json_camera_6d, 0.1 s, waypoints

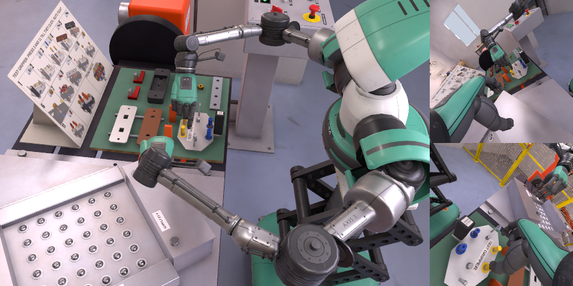R -80 -84 1245, -7 68 73, 3 73 -68, 45, tips 15 6 124, 15 88 125, 6 44 74, -10 40 66, -21 39 59. L -123 58 995, -8 51 85, 1 86 -51, 67, tips 15 -6 125, 24 -88 126, 6 -88 125, -10 -40 66, -21 -39 59. Base. Camera 951, 7 -68 -73
{"right": {"position": [-0.080, -0.084, 1.245], "rotation": [0.997, 0.027, 0.072, 0.029, 0.735, -0.678], "gripper": 0.045, "thumb": [0.015, 0.006, 0.124], "index": [0.015, 0.088, 0.125], "middle": [0.006, 0.044, 0.074], "ring": [-0.010, 0.040, 0.066], "little": [-0.021, 0.039, 0.059]}, "left": {"position": [-0.123, 0.058, 0.995], "rotation": [0.997, 0.035, 0.071, 0.006, 0.857, -0.515], "gripper": 0.067, "thumb": [0.015, -0.006, 0.125], "index": [0.024, -0.088, 0.126], "middle": [0.006, -0.088, 0.125], "ring": [-0.010, -0.040, 0.066], "little": [-0.021, -0.039, 0.059]}, "base": [0.000, 0.000, 0.000]}

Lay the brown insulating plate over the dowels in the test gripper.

{"right": {"position": [-0.117, -0.090, 1.245], "rotation": [0.901, 0.360, -0.241, -0.427, 0.642, -0.637], "gripper": 0.045, "thumb": [0.015, 0.006, 0.124], "index": [0.015, 0.087, 0.125], "middle": [0.006, 0.044, 0.074], "ring": [-0.010, 0.041, 0.065], "little": [-0.021, 0.040, 0.058]}, "left": {"position": [-0.123, 0.058, 0.995], "rotation": [0.998, 0.025, 0.063, 0.011, 0.853, -0.521], "gripper": 0.067, "thumb": [0.015, -0.006, 0.125], "index": [0.024, -0.088, 0.126], "middle": [0.006, -0.088, 0.125], "ring": [-0.010, -0.040, 0.065], "little": [-0.021, -0.039, 0.059]}, "base": [0.000, 0.000, -0.001]}
